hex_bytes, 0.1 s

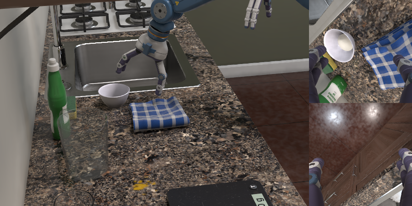R 360 597 1776, 0 100 0, -60 0 -80, 126, tips 0 -75 146, 12 74 147, -12 74 147. L -61 636 1372, -36 93 10, 82 37 -45, 117, tips 0 68 145, 12 -67 146, -12 -66 146. Camera 733, -1 46 89, 100 3 0

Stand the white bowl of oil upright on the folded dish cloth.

8008008008008008000008008008008008008008008008007FF7D680D82C81872912F800800800800800800800800800
